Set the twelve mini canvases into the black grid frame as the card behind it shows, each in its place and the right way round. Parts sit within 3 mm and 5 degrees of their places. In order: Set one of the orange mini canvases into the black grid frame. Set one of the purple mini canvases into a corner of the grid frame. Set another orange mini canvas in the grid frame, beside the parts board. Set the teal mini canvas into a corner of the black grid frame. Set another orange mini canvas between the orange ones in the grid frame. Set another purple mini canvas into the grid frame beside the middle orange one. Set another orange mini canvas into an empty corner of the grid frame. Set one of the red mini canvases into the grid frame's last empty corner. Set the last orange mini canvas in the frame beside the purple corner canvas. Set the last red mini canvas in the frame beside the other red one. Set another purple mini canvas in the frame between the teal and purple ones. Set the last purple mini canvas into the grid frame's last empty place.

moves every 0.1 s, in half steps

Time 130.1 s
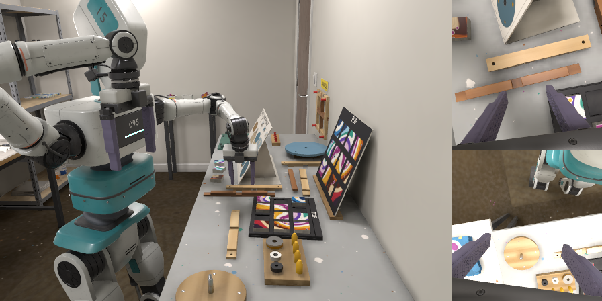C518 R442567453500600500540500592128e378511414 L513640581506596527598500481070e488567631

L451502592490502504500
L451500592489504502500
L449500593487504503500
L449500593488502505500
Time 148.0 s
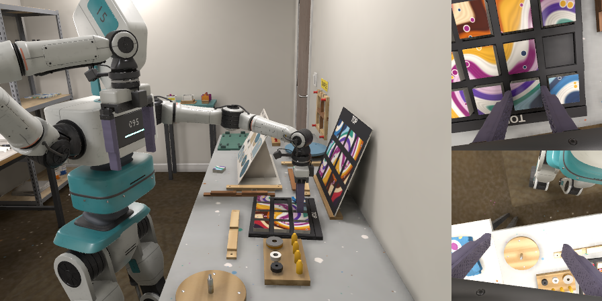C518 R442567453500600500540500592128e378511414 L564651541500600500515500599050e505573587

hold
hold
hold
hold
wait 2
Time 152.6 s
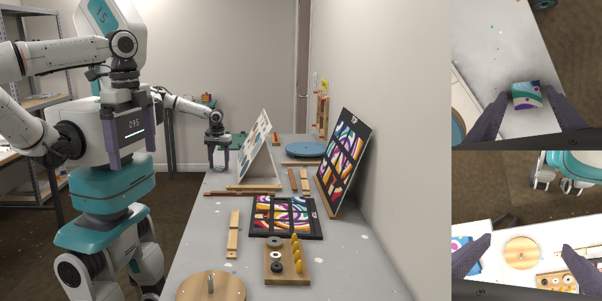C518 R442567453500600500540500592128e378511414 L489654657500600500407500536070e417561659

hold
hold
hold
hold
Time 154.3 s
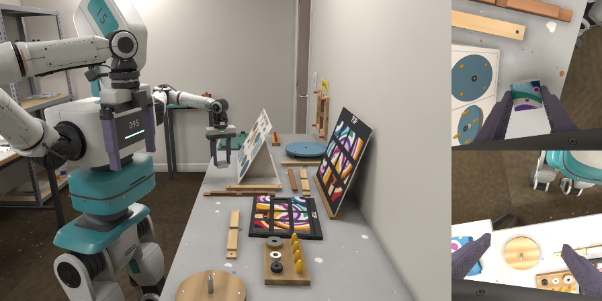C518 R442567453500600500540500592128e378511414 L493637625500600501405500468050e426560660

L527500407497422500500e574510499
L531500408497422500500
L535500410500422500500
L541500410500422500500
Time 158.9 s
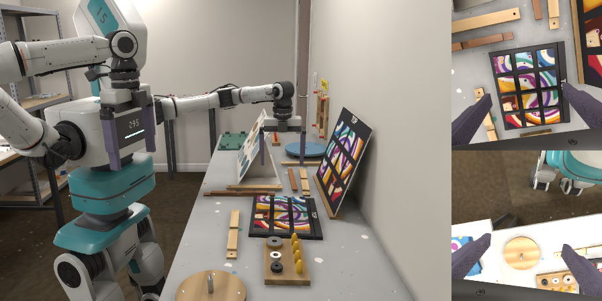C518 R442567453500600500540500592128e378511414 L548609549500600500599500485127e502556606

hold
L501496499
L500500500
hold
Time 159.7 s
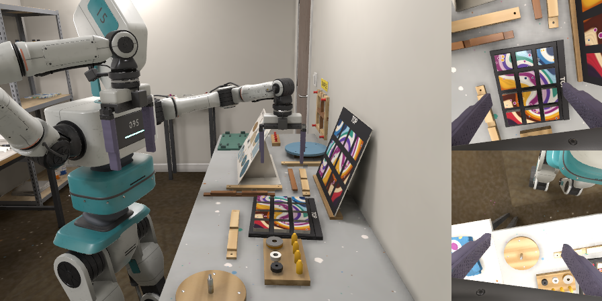C518 R442567453500600500540500592128e378511414 L548607548500600500599500485127e502555605

hold
hold
hold
hold
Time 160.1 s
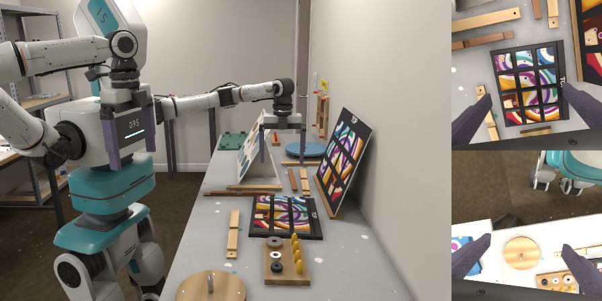C518 R442567453500600500540500592128e378511414 L548607548500600500599500485127e502555605

done
